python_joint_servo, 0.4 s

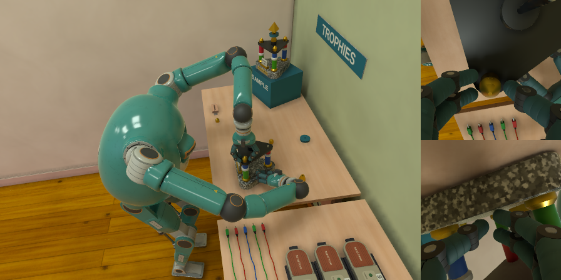R joints 82 37 -71 56 -37 84 0, 467 -10 58, -56 72 -41, -83 -50 26, 4, tips 0 -11 146, 12 10 147, -12 10 147. L joints 127 38 -92 106 -73 74 86, 398 -27 175, 0 0 -100, 100 -9 0, 27, tips 0 22 145, 12 -22 146, -12 -22 146. Torso joints 427. Base. Camera 422 -884 1056, -14 74 -66, 99 8 -11
right.servo_j([1.431, 0.639, -1.237, 0.978, -0.648, 1.465, 0.005])
right.gripper.move(0.004)
right.move_thumb(0.000, -0.011, 0.146)
right.move_index(0.012, 0.010, 0.147)
right.move_middle(-0.012, 0.010, 0.147)
left.servo_j([2.216, 0.664, -1.601, 1.851, -1.283, 1.287, 1.493])
left.gripper.move(0.027)
left.move_thumb(0.000, 0.022, 0.145)
left.move_index(0.012, -0.022, 0.146)
left.move_middle(-0.012, -0.022, 0.146)
torso.move(0.427)
base.move(0.000, 0.000, 0.000)

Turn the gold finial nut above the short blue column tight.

right.servo_j([1.425, 0.634, -1.242, 0.973, -0.659, 1.458, -0.004])
right.gripper.move(0.002)
right.move_index(0.012, 0.006, 0.146)
right.move_middle(-0.012, 0.010, 0.146)
left.servo_j([2.285, 0.662, -1.686, 1.852, -1.226, 1.216, 2.351])
left.move_thumb(0.000, 0.023, 0.145)
left.move_index(0.012, -0.021, 0.146)
